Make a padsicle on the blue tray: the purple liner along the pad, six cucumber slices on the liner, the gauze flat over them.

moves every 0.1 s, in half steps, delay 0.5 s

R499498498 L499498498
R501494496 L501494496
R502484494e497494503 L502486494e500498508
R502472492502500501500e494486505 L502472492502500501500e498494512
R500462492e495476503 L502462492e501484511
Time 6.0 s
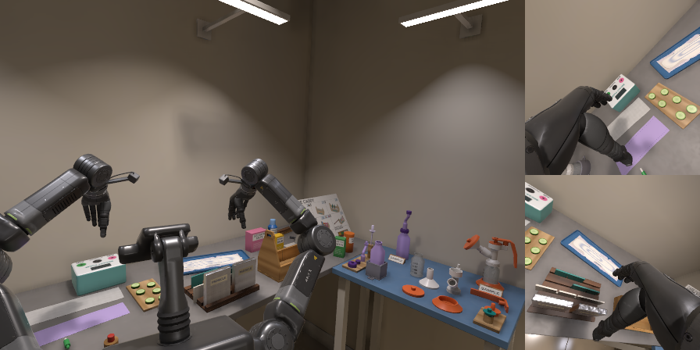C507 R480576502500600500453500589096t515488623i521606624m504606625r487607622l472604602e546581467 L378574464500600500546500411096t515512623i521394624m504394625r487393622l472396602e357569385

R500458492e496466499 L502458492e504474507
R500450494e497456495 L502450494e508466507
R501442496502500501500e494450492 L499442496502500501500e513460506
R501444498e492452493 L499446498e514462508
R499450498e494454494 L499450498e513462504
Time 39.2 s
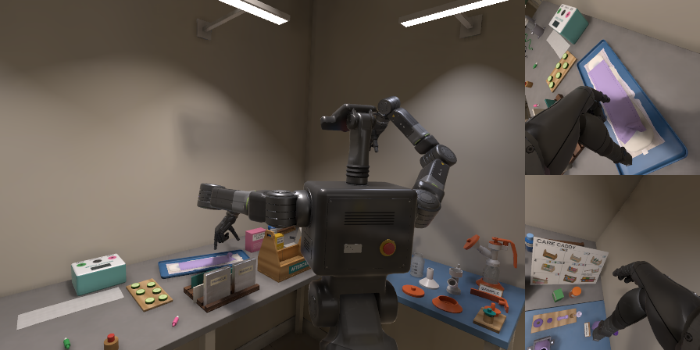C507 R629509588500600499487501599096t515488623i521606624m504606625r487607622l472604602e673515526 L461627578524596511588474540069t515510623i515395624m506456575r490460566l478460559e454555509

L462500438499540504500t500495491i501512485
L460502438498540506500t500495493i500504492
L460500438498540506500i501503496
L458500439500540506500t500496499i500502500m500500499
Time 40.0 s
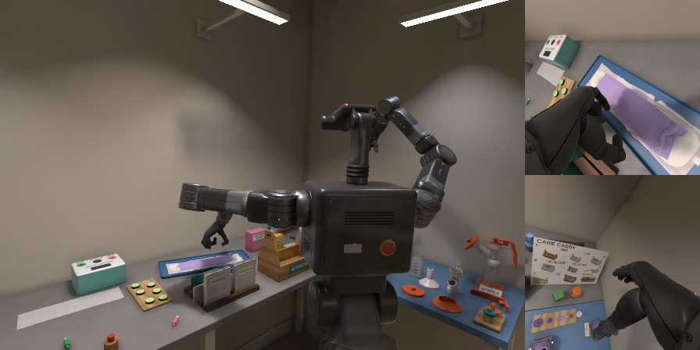C507 R628509588500600499487501599096t515488623i521606624m504606625r487607622l472604602e673515526 L449627560521598501598479503030t516484607i516422609m506456575r490460566l478460559e441552488

L450500445503540505500i500498500r500500501
L449500447503540503500m500500502
L449500449503540503500
L448498451503540503500
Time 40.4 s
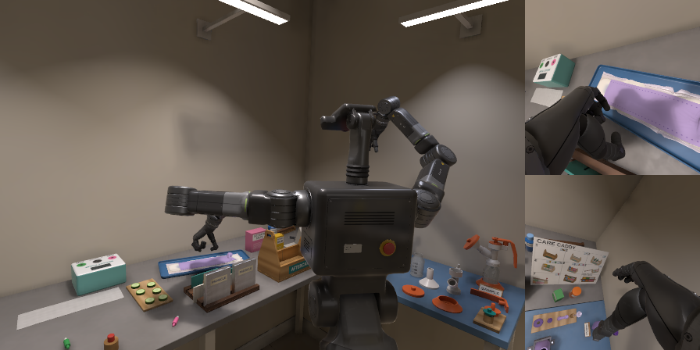C507 R628509588500600499487501599096t515488623i521606624m504606625r487607622l472604602e673515526 L440628550518598497596482478025t516481606i516424608m506456574r490460566l478460559e436552475

L446498450503540505500
L451500449503540505500
L456502447503540505500e513502431
L464504445503540503500e515504436
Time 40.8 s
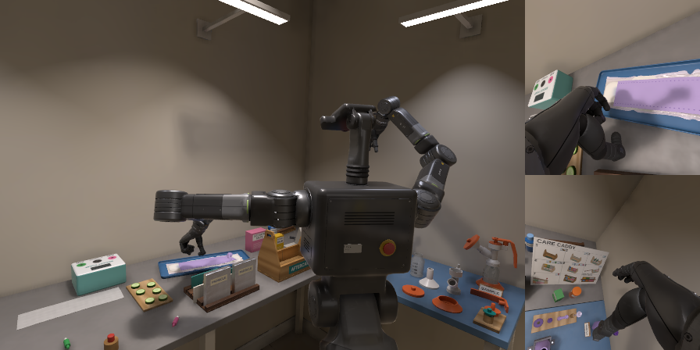C507 R628509588500600499487501599096t515488623i521606624m504606625r487607622l472604602e673515526 L429628538513599493585485449027t516482606i516424607m506456574r490460566l479461560e434552453

L469506444503540503500e517504438
L475508444505540504500e515500444
L481510444505540504500e518500447
L486512442505540504500
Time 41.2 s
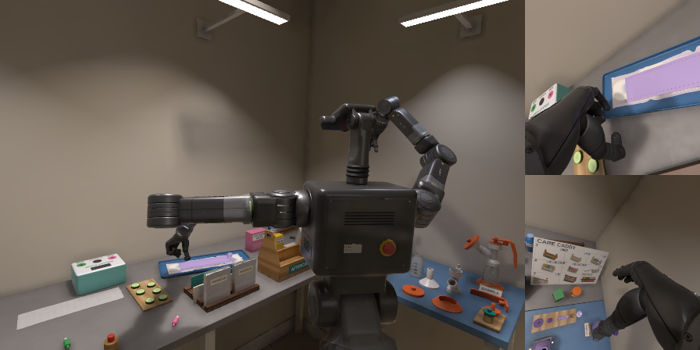C507 R628509588500600500487500599096t515488623i521606624m504606625r487607622l472604602e673515526 L418629528508599492568489428027t516482606i516424607m506456574r490460566l479461560e435552439

L493512441506540502500
L500514439506542502500
L502514438506542502500
L507518435506542502500e527532452
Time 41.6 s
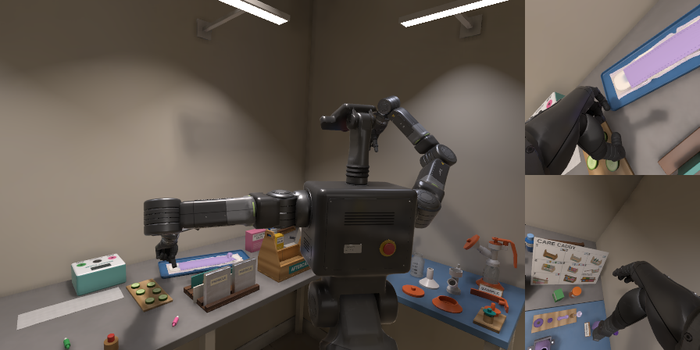C507 R628509587500600500487500599096t515488623i521606624m504606625r487607622l472604602e673515526 L413630518505600493548492413027t516482606i516424607m506456574r490460566l479461560e438553430

L511518436506540502500
L514518441506538502500
L514516448506534502500
L512512460504526501500
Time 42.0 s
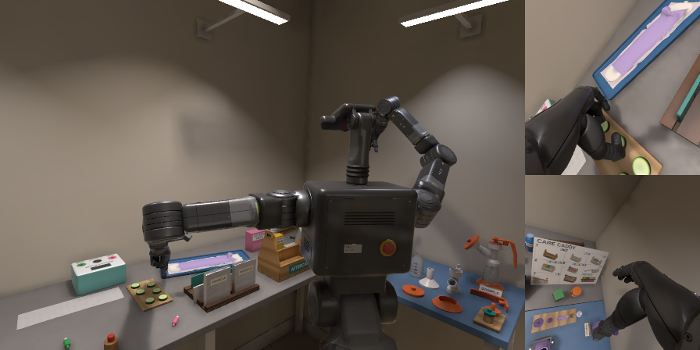C507 R628509587500600500487500599096t515488623i521606624m504606625r487607622l472604602e673515526 L411634505502600497519496402027t516482606i516424607m506456574r490460566l479461560e442554418

L508506475502518501500
hold
L502500499
L501498502500500500500
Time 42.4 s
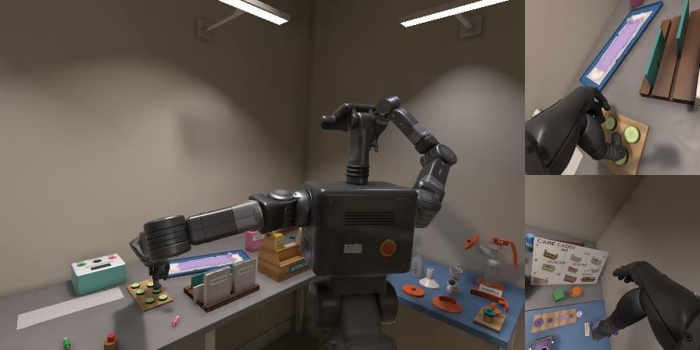C507 R628509587500600500487500599096t515488623i521606624m504606625r487607622l472604602e673515526 L413638492501600501493501400027t516482606i516424607m506456574r490460566l479461560e448561409

hold
hold
L506510500
L510522501
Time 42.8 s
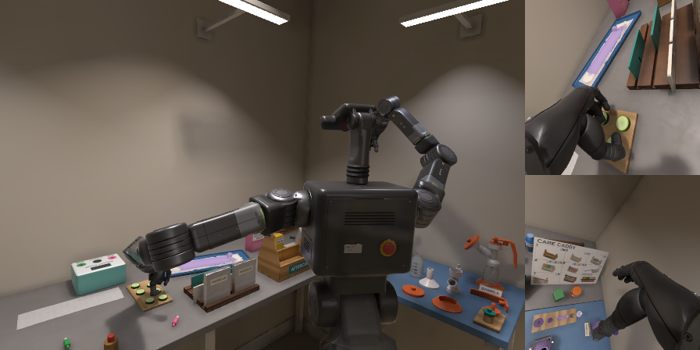C507 R628509587500600500487500599096t515488623i521606624m504606625r487607622l472604602e673515526 L414639489501600502485502401027t516482606i516424607m506456574r490460566l479461560e450563407

L510530503
L510530503
L506530502
L504524501
L501512502
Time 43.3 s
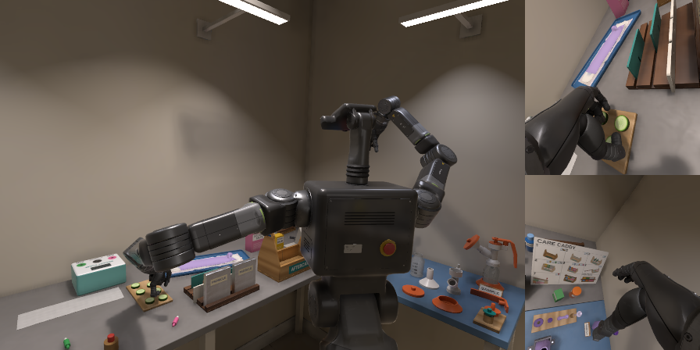C507 R628509587500600500487500599096t515488623i521606624m504606625r487607622l472604602e673515526 L414640489501600502485502401027t516482606i516424607m506456574r490460566l479461560e450564407

L502504501
hold
L502502501
hold
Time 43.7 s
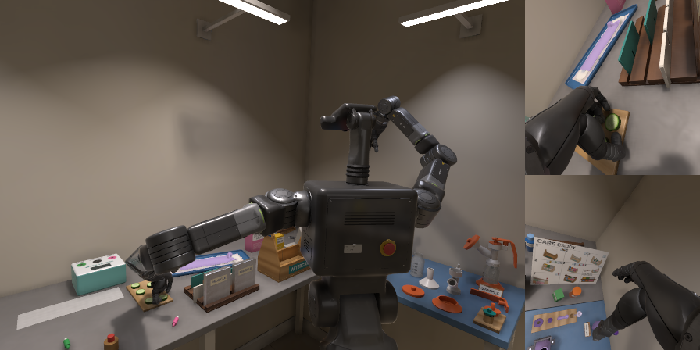C507 R628509587500600500487500599096t515488623i521606624m504606625r487607622l472604602e673515526 L415647489501600502485502401027t516482606i516424607m506456574r490460566l479461560e449566408

Lt501495500i501505500
L502498501
Li500505500
Li500505500
Lt500499500
Lt500499500
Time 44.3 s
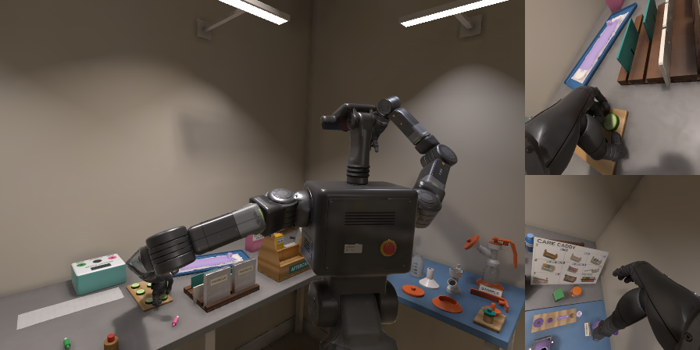C507 R628509587500600500487500599096t515488623i521606624m504606625r487607622l472604602e673515526 L415648489500600502486502401027t516482606i516424607m506456574r490460566l479461560e449566409

hold
Lt500499500i500502500m500500498r500500498l500500498
Lm500500497r500500497
Lt500499500i500503500m500500497l500500497
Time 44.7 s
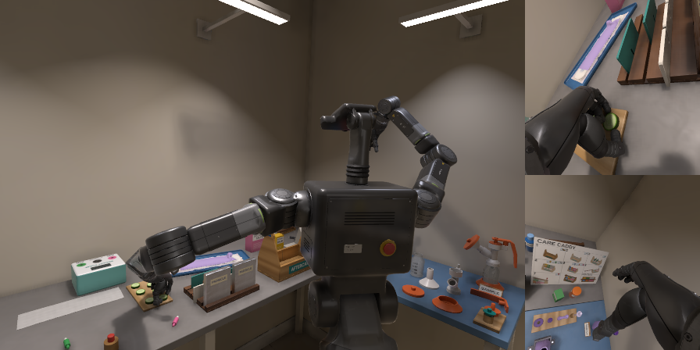C507 R628509587500600500487500599096t515488623i521606624m504606625r487607622l472604602e673515526 L415648489501600502485502401019t517477606i517431607m506456574r490460566l479461560e449566409

Lt500498499m500500497r500500498
Lr500499498l500500498
L502494501t500498500i500502499
L502488501t500499500
L501480502m500500501r500500501l500500501
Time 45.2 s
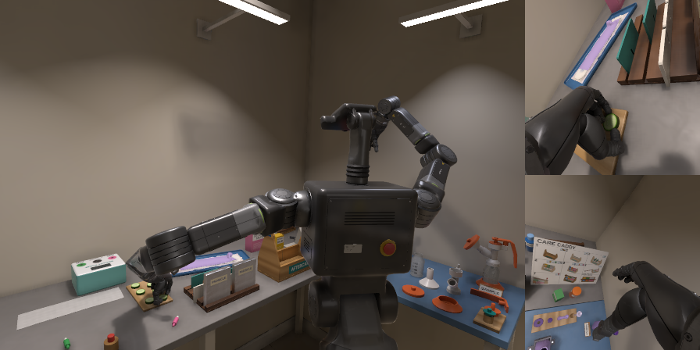C507 R628509587500600500487500599096t515488623i521606624m504606625r487607622l472604602e673515526 L415648489501600502485502401017t517476606i517433608m506456572r490460564l479460558e449566409

L501470502i500502500
L501466502
L502468501m500500501r500501501l501500501
L502478501
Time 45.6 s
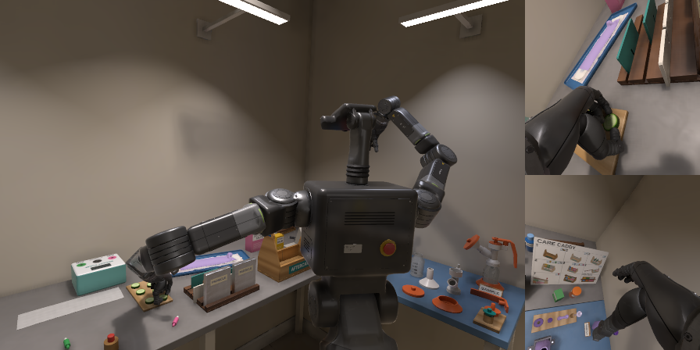C507 R628509587500600500487500599096t515488623i521606624m504606625r487607622l472604602e673515526 L415647489501600502485502401015t517475606i517434608m506456570r490459562l479460556e449566409

Lm500500502r500500501
L501496502l500500501
hold
Lr499500501
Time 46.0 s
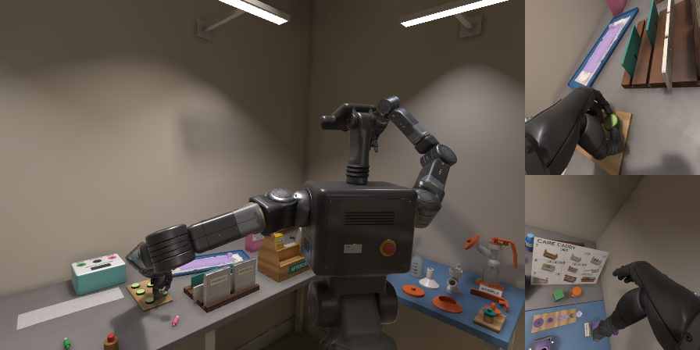C507 R628509587500600500487500599096t515488623i521606624m504606625r487607622l472604602e673515526 L415642489500600502485502401014t517475606i517434608m506456571r490459563l478460557e450564407

hold
hold
L503498503
hold
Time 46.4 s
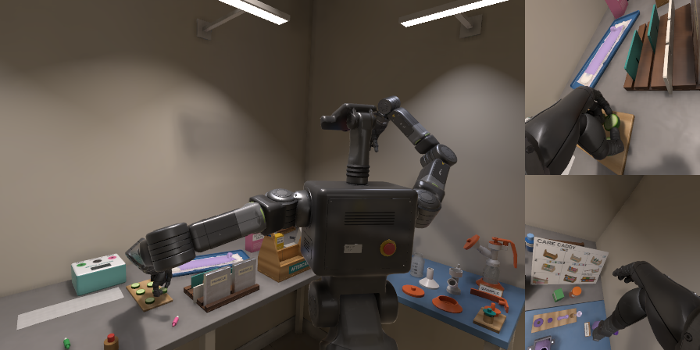C507 R628509587500600500487500599096t515488623i521606624m504606625r487607622l472604602e673515526 L415640489501600502485502401014t517475606i517434608m506456573r491459564l479461558e450563407

L503498503
hold
hold
L498498512500496500500
L492496525500492500500
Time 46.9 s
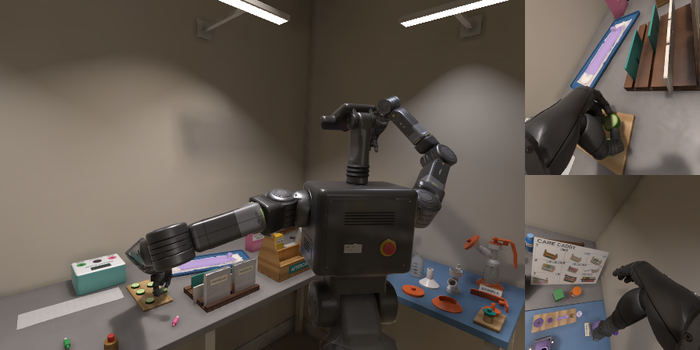C507 R628509587500600500487500599096t515488623i521606624m504606625r487607622l472604602e673515526 L415640489501600502485502401014t517475606i517434608m506456573r490459565l479460558e450563407

L483494549498484499500
L478492571498478501500
L484492593498474501500
L492490602496474501500
L503488607496474501500
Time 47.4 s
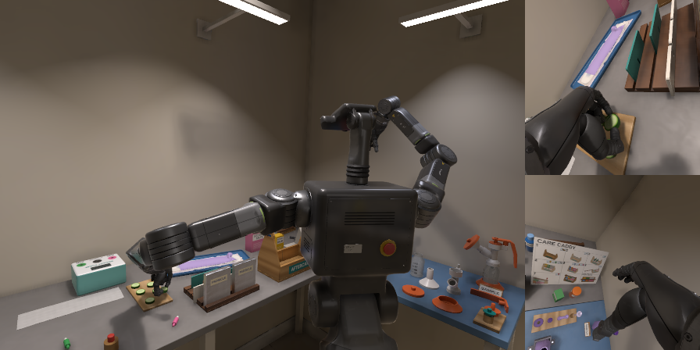C507 R628509587500600500487500599096t515488623i521606624m504606625r487607622l472604602e673515526 L415640492501600502488502401014t517475606i517434608m506456573r490459565l479460558e449563409

L513490608496474501500
L521494611496476499500
L519496608496476499500
L513502608500476500500
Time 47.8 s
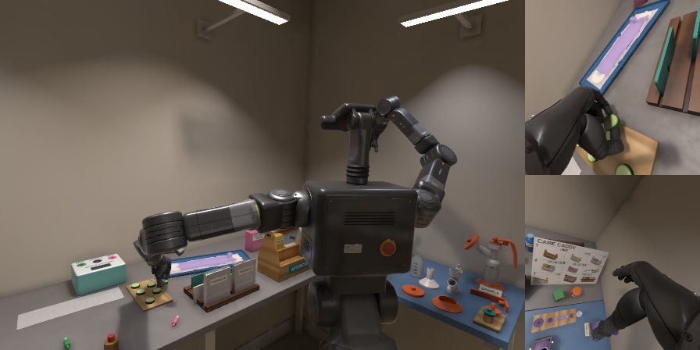C507 R628509587500600500487500599096t515488623i521606624m504606625r487607622l472604602e673515526 L411639505501600501502501400014t517475606i517434608m506456573r490459565l479460558e443559417

L508510605503474503500
L503516601506474502500
L499520592508476502500
L499520571506482502500e506504577
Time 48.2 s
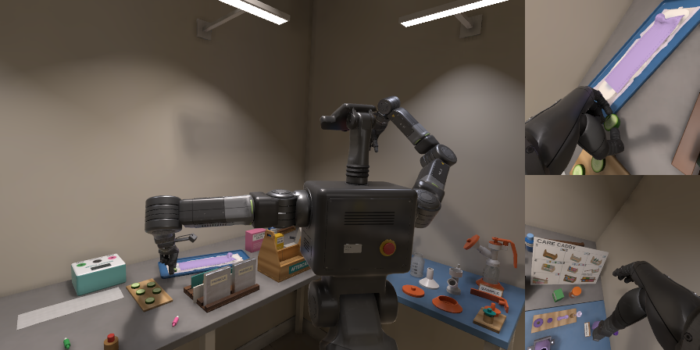C507 R628509587500600500487500599096t515488623i521606624m504606625r487607622l472604602e673515526 L414638527501600497519497402014t517475606i517434608m506456573r490459565l479460558e436553436

L500522548503488503500e508504563
L498520527503492503500
L500520506
L501512498
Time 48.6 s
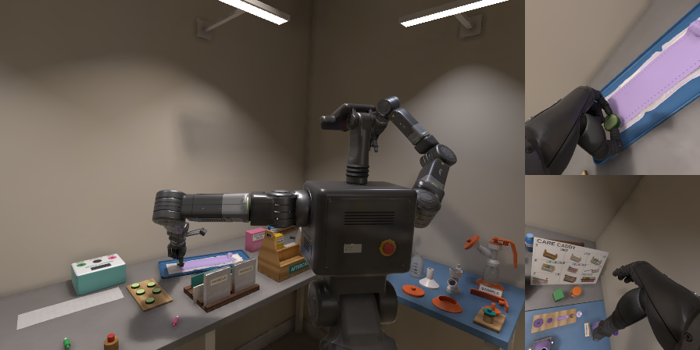C507 R628509588500600500487500599096t515488623i521606624m504606625r487607622l472604602e673515526 L415641548501600499535499406014t517475606i517434608m506456573r490459565l479460558e434554456

L501502498
hold
hold
hold
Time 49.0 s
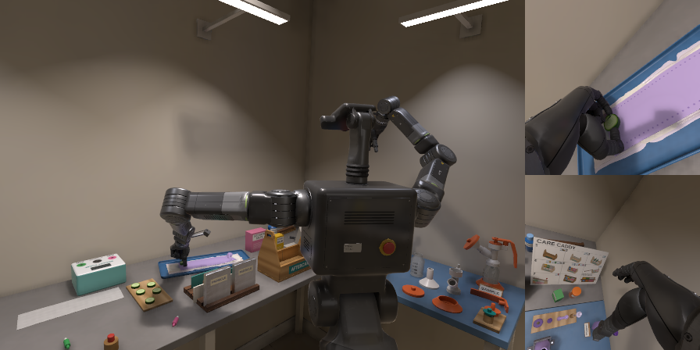C507 R628509588500600499487501599096t515488623i521606624m504606625r487607622l472604602e673515526 L415646558500600501542501409014t517475606i517434608m506456573r490459565l479460558e435555469

hold
L501496496
hold
L501496496
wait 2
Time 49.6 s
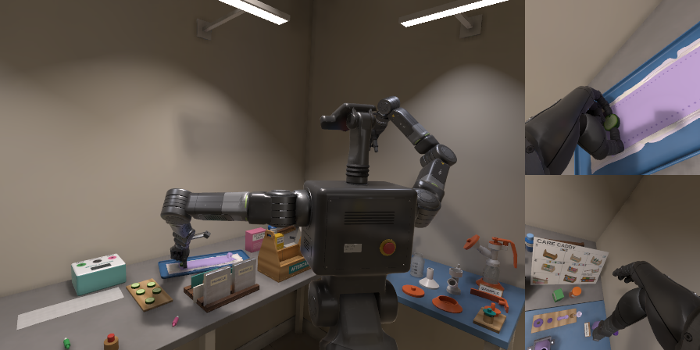C507 R628509588500600499487501599096t515488623i521606624m504606625r487607622l472604602e673515526 L414647558499600502543502410014t517475606i517434608m506456573r490459565l479460558e435556470

hold
L502496499t500501500i500500499
L502494499t500504501i500496500m500500501r500500501l500500501
L501484496t499507501i499491500
L500476492t499506500i499491500m500500501
L499468470m500500501
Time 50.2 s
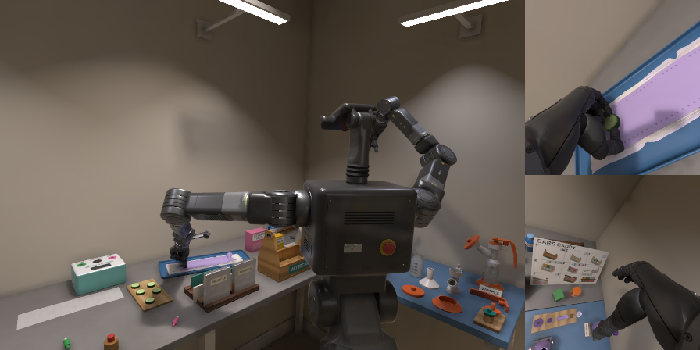C507 R628509588500600499487501599096t515488623i521606624m504606625r487607622l472604602e673515526 L414647557499600502543502410014t517475606i517434608m506456573r490459565l479460558e435556470

L495466446500502500500
L490472417498504499500t500501500
L489480398
L488488390499504498500
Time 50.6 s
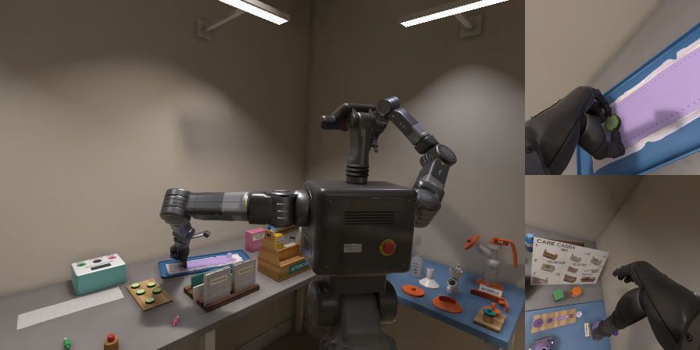C507 R628509588500600499487501599096t515488623i521606624m504606625r487607622l472604602e673515526 L414645557499600502543502410025t516481607i517426608m506456574r490459566l478461559e435555468

L488490390499504498500e514502393
L485492391498504499500e518506399
L487492392496504499500e523506403
L485494393e527500412
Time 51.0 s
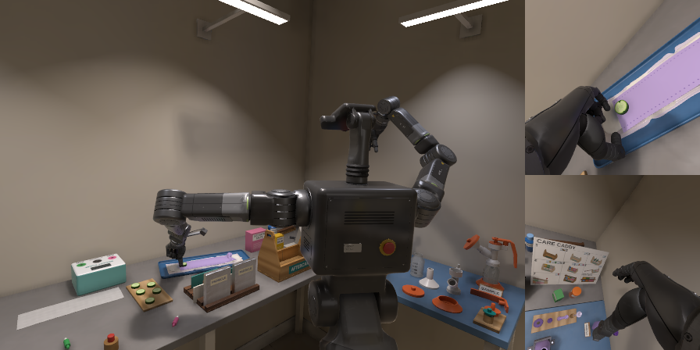C507 R628509588500600499487501599096t515488623i521606624m504606625r487607622l472604602e673515526 L412640542499600501541501409027t516483607i516424608m506456574r490459566l478461559e434553452

L486496393498504499500e533500414
L486498393e535500419
L488500394502502501500e541506420
L489502398504500501500e544512425
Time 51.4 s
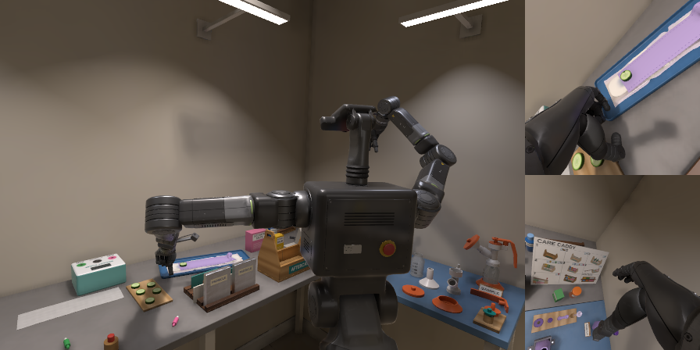C507 R628509587500600500487500599096t515488623i521606624m504606625r487607622l472604602e673515526 L409639520500600500539500408028t516483607i516424608m506456574r490459566l478461559e437554431

L492502410
L495500436502500501500
L498498460
L499498483
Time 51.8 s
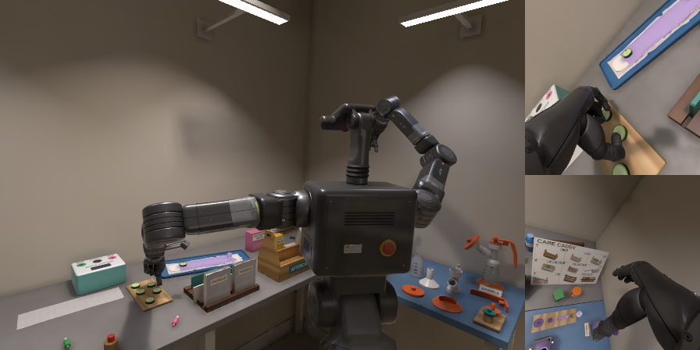C507 R628509587500600500487500599096t515488623i521606624m504606625r487607622l472604602e673515526 L406638498500600500537500407028t516483607i516424608m506456574r490459566l478461559e444554414

hold
hold
hold
hold
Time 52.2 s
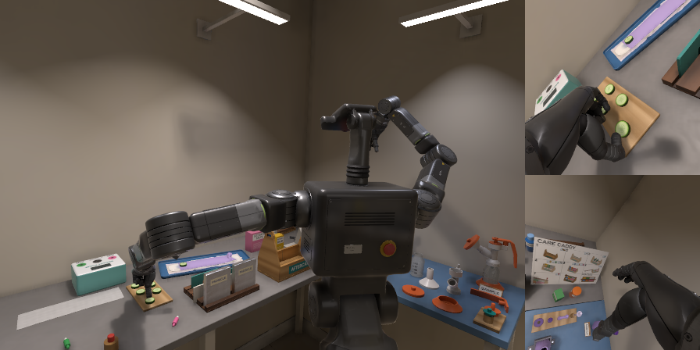C507 R628508587500600500487500599096t515488623i521606624m504606625r487607622l472604602e673515526 L404639484500600502537502407028t516483607i516424608m506456574r490459566l478461559e451556404

hold
L501498502
L501498504
hold
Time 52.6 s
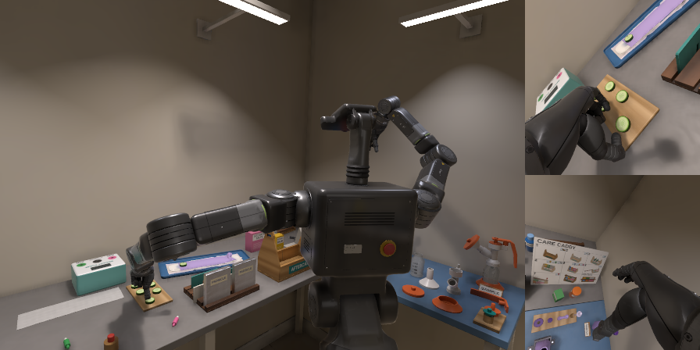C507 R628509587500600500487500599096t515488623i521606624m504606625r487607622l472604602e673515526 L404639483500600502537502407028t516483607i516424608m506456574r490459566l478461559e452557403

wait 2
L505510504
L509522505
L511532505
L507532504
